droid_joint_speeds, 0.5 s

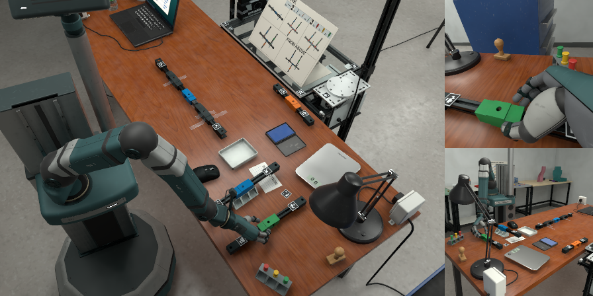R joints -58 49 110 -33 64, 369 557 34, -19 71 -68, 98 20 -6, 37, tips 15 22 124, 21 73 125, 4 74 125. Torso joints 548. Base. Camera 879 185 1277, -56 24 -79, 39 92 0

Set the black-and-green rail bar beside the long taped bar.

[0.00, 0.05, -0.02, -0.03, 0.00, 0.63, 0.000, 0.007, 0.001, 0.000, -0.006, 0.001, 0.000, -0.006, 0.000, 0.000, 0.000, 0.000, 0.000]
